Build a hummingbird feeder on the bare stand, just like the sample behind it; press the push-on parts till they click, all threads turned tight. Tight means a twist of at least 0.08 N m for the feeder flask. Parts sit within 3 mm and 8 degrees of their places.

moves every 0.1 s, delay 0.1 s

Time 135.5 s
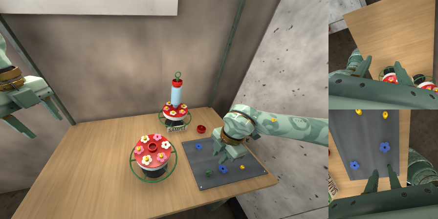C538 R557613309498600498532499405026e622551279 L416562304500600500531499595059e369530253 E500538

R555516502
R555516502
R550517501
R542518501500500499500
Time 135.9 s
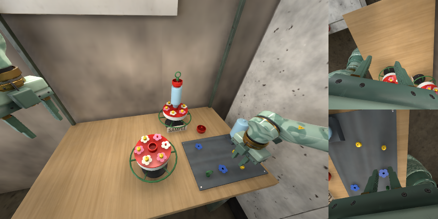C538 R583621310498600498532499405026e633551263 L416562304500600500531499595059e369530253 E500538

R528520501
R514520501
R505513500
R501505500
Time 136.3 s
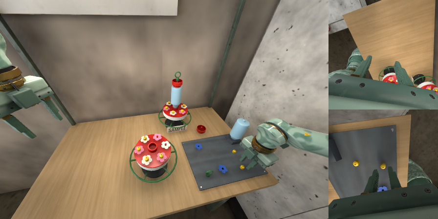C538 R593629311498600498532499405026e635552257 L416562304500600500531499595059e369530253 E500538

hold
hold
R499507500
R499515500
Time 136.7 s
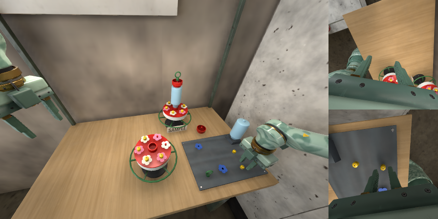C538 R593631311499600499532499405026e635553257 L416562304500600500531499595059e369530253 E500538

R500517500
R500514500
R500508499
hold
